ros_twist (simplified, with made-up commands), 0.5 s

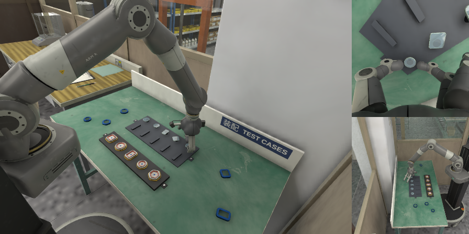R 505 -378 21, 0 0 -100, 91 41 0, 31, tips 0 -28 158, 30 125 157, 0 26 160, -30 125 157. Base. Camera -180 -493 685, 78 22 -58, 31 -95 6

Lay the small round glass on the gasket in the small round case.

twist: {linear: {x: 0.000, y: 0.001, z: -0.006}, angular: {x: 0.00, y: 0.00, z: 0.00}}
gripper: {position: 0.021}
thumb: {thumb_x: 0.000, thumb_y: 0.009, thumb_z: 0.000}
index: {index_x: 0.000, index_y: 0.000, index_z: 0.000}
middle: {middle_x: 0.000, middle_y: -0.010, middle_z: 0.000}
ring: {ring_x: 0.000, ring_y: 0.000, ring_z: 0.000}
cmd_vel: {linear: {x: 0.000, y: 0.000}, angular: {z: 0.000}}
